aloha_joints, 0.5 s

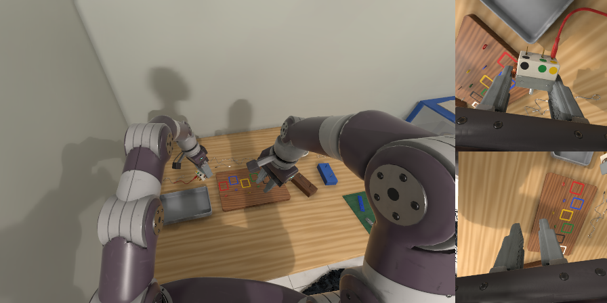R joints -11 3 9 114 14 47 52, 389 -83 275, 9 20 -98, 76 62 19, 25. L joints 2 53 7 72 23 53 -61, 564 135 100, -2 -32 -95, 69 68 -24, 50. Torso joints 718. Base. Camera 24 5 776, 70 4 -71, 6 -100 0
[0.033, 0.928, 0.115, 1.252, 0.407, 0.921, -1.060, 0.53, -0.197, 0.052, 0.161, 1.998, 0.246, 0.817, 0.909, 0.26, 0.718, 0.000, 0.000, 0.000]

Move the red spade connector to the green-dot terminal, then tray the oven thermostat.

[0.044, 0.865, 0.132, 1.337, 0.536, 0.935, -0.678, 0.43, -0.195, 0.087, 0.161, 1.961, 0.342, 0.803, 1.005, 0.26, 0.718, 0.000, 0.000, 0.000]
